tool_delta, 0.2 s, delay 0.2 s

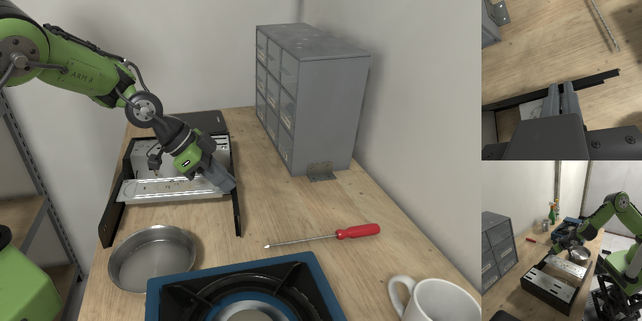R -37 396 537, 65 76 0, -1 1 -100, 7. Camera 1335, -1 54 84, 100 2 0

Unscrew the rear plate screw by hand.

R500500500523499472493
